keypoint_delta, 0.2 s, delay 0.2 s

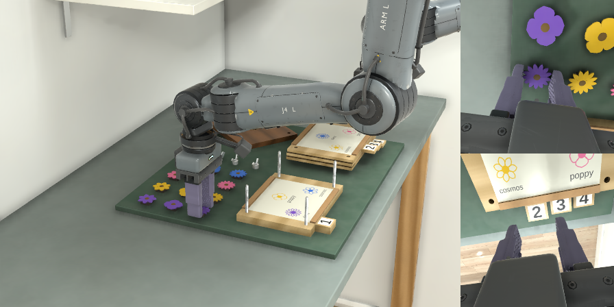R 306 626 1548, 0 100 0, 41 0 91, 46. L -63 705 1316, 0 100 0, 45 0 89, 35. Base. Camera 737, 0 41 91, 100 1 0

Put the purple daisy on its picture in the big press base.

R500500500500500500500500500 L520462497498501496502501504 B500500500
